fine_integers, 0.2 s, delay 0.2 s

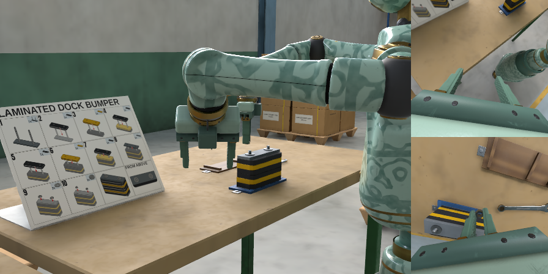R 519 -115 123, 0 0 -100, 22 -98 0, 16. L 374 495 193, 23 -52 -82, -91 -41 -1, 72. Base. Camera -14 1343 403, 41 -89 -17, -91 -42 0
51851,-11468,12288,31189,3410,18,1619,37350,49468,19268,22852,-14885,7169,7242,0,0,0

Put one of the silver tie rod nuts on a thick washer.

48140,-2813,15546,30389,7698,35,6,37336,49455,19283,22853,-14884,7176,7242,-3,24,2
